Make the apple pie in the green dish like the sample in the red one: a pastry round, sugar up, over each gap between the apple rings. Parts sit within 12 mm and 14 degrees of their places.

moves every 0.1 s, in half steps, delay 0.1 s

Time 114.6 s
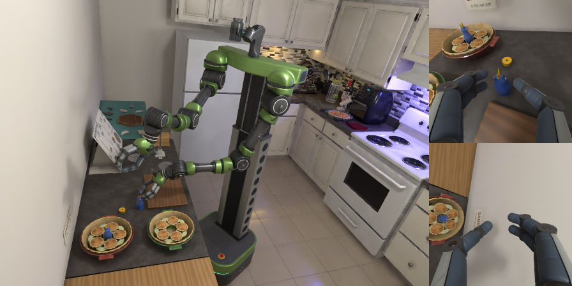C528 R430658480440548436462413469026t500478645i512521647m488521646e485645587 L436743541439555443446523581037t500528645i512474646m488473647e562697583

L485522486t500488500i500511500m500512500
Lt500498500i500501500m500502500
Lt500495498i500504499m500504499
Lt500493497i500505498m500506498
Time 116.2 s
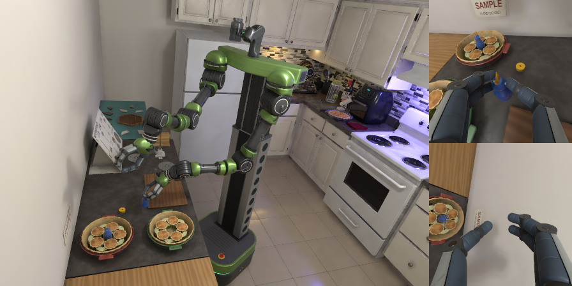C528 R430658480440548436462413469026t500478645i512521647m488521646e485645587 L447732527436555446450523583016t500516645i512484646m488483647e570700580

L609482411500508500500i500504499
L611492412499508502500
L612500411499508502500
L611508412500508500500
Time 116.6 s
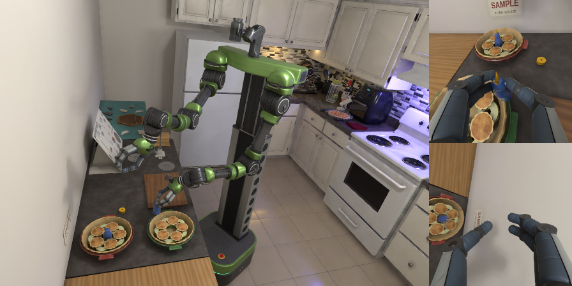C528 R430658480440548436462413469026t500478645i512521647m488521646e485645587 L465730512433555450454523586016t500516645i512484646m488483647e579701579

L599512419498508499500
L583516435498506499500
L557514455
L532508477500502500500
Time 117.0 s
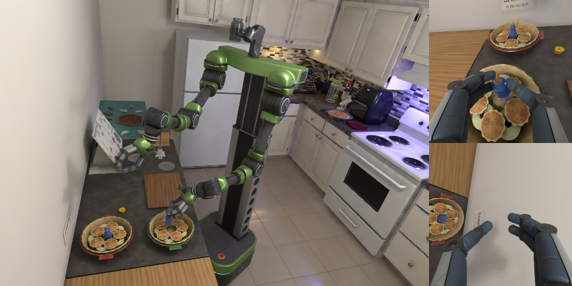C528 R430658480440548436462413469026t500478645i512521647m488521646e485645587 L479732501431555452458523588016t500516645i512484646m488483647e582702577

hold
hold
hold
L501512503
L501528503
